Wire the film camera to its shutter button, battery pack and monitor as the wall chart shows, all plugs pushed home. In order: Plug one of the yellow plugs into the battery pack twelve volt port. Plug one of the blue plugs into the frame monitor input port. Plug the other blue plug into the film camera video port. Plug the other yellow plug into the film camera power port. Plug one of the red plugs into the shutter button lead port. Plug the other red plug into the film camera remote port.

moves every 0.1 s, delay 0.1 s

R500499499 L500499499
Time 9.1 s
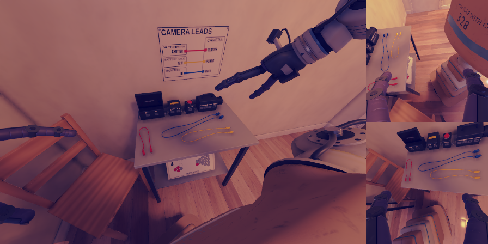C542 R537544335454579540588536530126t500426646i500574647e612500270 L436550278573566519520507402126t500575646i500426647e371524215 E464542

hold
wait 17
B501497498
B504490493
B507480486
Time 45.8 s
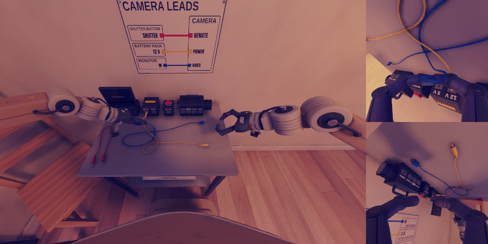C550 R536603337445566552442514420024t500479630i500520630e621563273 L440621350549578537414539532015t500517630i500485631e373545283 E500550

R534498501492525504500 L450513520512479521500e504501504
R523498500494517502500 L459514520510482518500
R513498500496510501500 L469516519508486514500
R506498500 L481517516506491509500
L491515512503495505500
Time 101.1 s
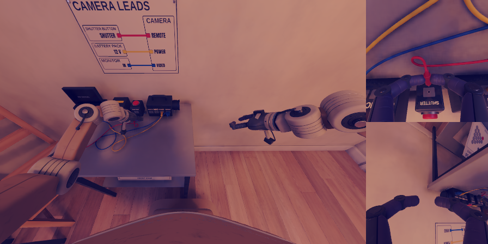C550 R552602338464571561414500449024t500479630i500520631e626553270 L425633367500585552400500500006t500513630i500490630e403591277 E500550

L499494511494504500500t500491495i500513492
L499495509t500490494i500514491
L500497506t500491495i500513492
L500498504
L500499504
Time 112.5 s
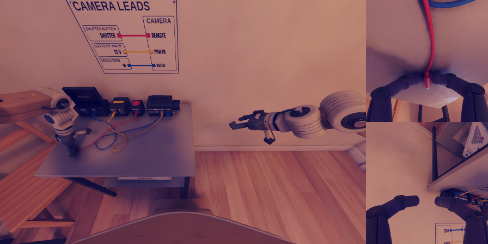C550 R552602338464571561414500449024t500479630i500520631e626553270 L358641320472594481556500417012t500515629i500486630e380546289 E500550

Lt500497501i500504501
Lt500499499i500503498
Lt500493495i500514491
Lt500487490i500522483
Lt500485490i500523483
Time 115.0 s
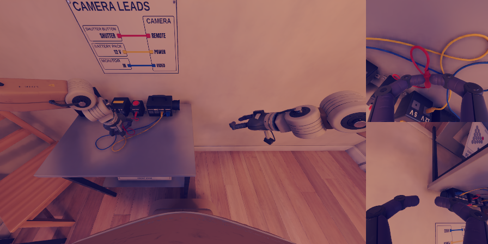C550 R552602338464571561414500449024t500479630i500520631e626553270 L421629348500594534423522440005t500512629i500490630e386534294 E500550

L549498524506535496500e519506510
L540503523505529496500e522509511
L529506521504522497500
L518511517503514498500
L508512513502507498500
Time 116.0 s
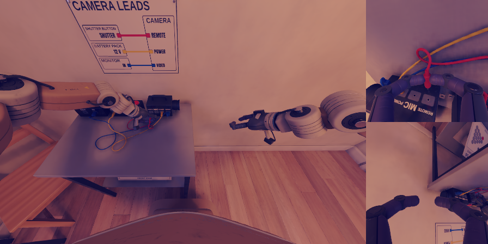C550 R552602338464571561414500449024t500479630i500520631e626553270 L448634365529589535405531499005t500512630i500490630e400542301 E500550

hold
L499498501499500500500t500492495
L499496505498501500500
L499495509497502500500
L498494512496502500500
L499494511496501500500
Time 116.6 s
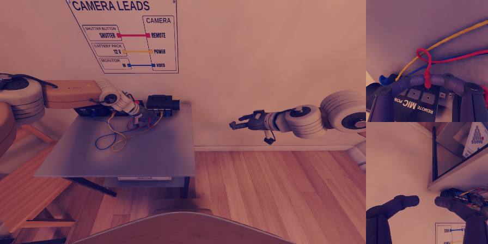C550 R552602338464571561414500449024t500479630i500520631e626553270 L448633367529590532405531500005t500512630i500490631e403542302 E500550

L499496508
L499498505
L499499504
L499498504
L500498504
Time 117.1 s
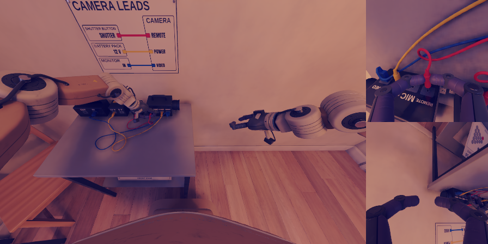C550 R552602338464571561414500449024t500479630i500520631e626553270 L447632372530591528405531500005t500512630i500490631e410543303 E500550

hold
L499498501t500490494i500517489
Lt500489493i500519487
Lt500487491i500522484
Lt500485490i500524482
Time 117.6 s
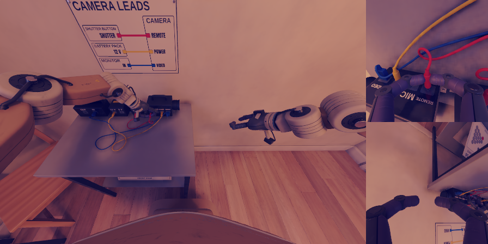C550 R552602338464571561414500449024t500479630i500520631e626553270 L447632373529591528405531500005t500512629i500490630e411543304 E500550

L499498501t500483488i500527478
L499498502
L499498503
L499498502
L499498503
L499498504
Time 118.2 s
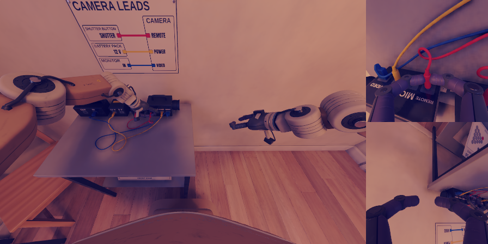C550 R552602338464571561414500449024t500479630i500520631e626553270 L447632374529591528405531500005t500512629i500490630e413544304 E500550

L499497504
L498497505
L498497506
L498497507
L498497507
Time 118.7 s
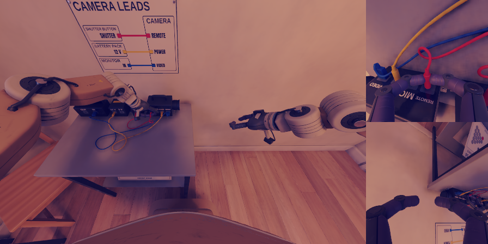C550 R552602338464571561414500449024t500479630i500520631e625553271 L447633375530592527405531500005t500511629i500490630e414545305 E500550

L498496508i500526480
L498496508
hold
hold
hold
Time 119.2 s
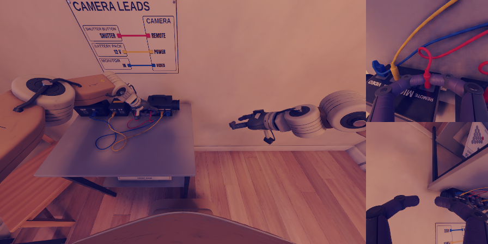C550 R552602339464571561414500449024t500479630i500520631e625553271 L447632376529592527405531500005t500511629i500490630e416545305 E500550

L499497502
L499497500
L499497499
L499498497501500500500
hold
hold
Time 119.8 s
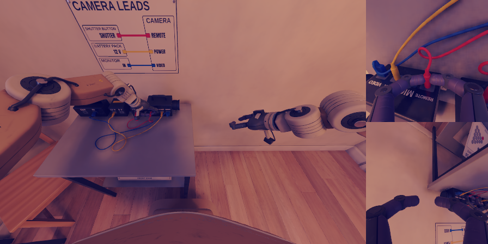C550 R552602338464571561414500449024t500479630i500520631e626553270 L447632375529591528405531500005t500511629i500490630e414544304 E500550

Lt500486491i500523484
Lt500489493i500518488
Lt500492496i500513492
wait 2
L499500497
hold
Lt500491495i500515491
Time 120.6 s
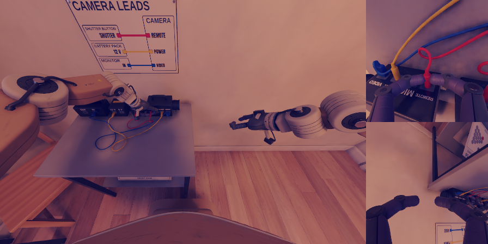C550 R552602338464571561414500449024t500479630i500520631e626553270 L447632375529591529405531500005t500512630i500490631e414544304 E500550

Lt500489493i500518488
Lt500487492i500520486
Lt500493496i500511494
Lt500501500i500501500
Lt500503500i500498500
Lt500505500i500496500
Lt500509501i500491499
Lt500507500i500490499
Lt500504500i500493500
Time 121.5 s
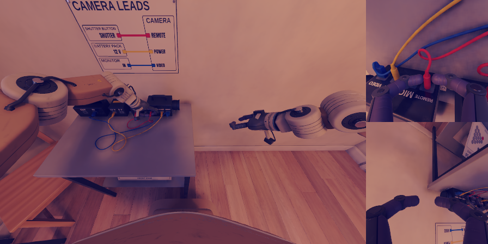C550 R552602338464571561414500449024t500479630i500520631e626553270 L447632375529591528405531500015t500517630i500485631e413544304 E500550

Li500498501
Lt500499500
Li500501500
L499497498
L499495497
L498491496
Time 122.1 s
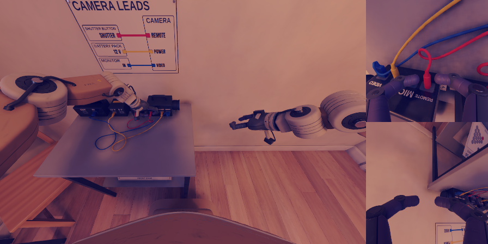C550 R552602338464571561414500449024t500479630i500520631e626553270 L447632375529591529405531500024t500520630i500480631e413544304 E500550

L496485495
L493478493
L490472489
L487467483
L483465476e468471488
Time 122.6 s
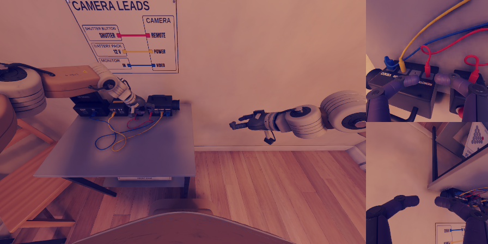C550 R552602338464571561414500449024t500479630i500520631e626553270 L444622371529591529405531500024t500520630i500480631e406537303 E500550

L479466470e464471483
L476467465
L476470463
L478474466
L482479473
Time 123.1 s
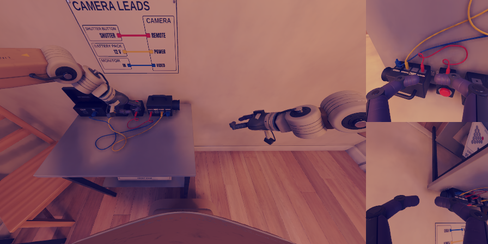C550 R552602338464571561414500449024t500479630i500520631e626553270 L433605355529591530405531500024t500520630i500480631e386523292 E500550

L489486482
L494492489
hold
hold
hold
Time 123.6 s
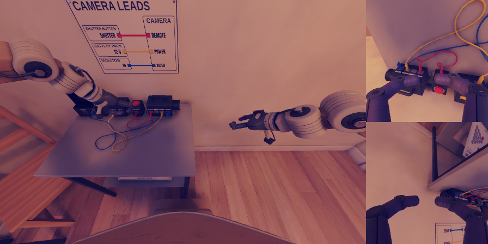C550 R552602338464571561414500449024t500479630i500520631e626553270 L429600349529591529405531500024t500520630i500480631e378520285 E500550

hold
hold
L500498499
hold
hold
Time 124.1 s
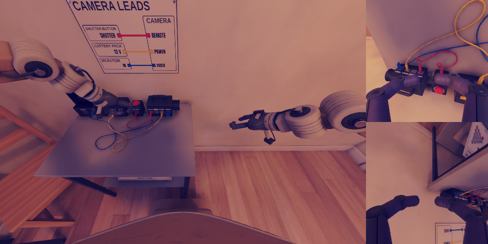C550 R552602338464571561414500449024t500479630i500520631e626553270 L429600349529591529405531500024t500520630i500480631e378520285 E500550

hold
hold
hold
hold
hold
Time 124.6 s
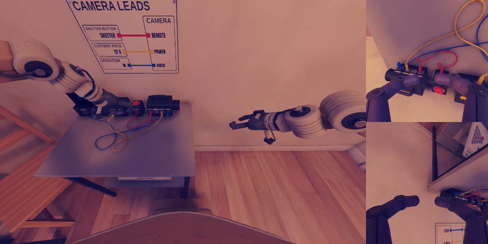C550 R552602338464571561414500449024t500479630i500520631e626553270 L429600349529591529405531500024t500520630i500480631e378520285 E500550

done
